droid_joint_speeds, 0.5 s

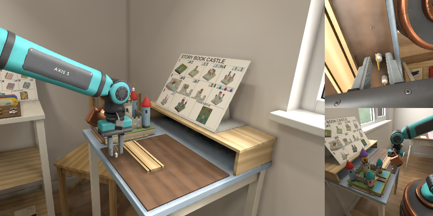R joints -29 -19 133 0 66 -78, 388 179 29, 0 0 -100, -96 -29 0, 26. Camera 335 -547 415, 28 91 -29, 96 -28 4

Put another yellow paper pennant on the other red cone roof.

[0.00, 0.01, 0.01, 0.00, -0.01, 0.00, 0.79]
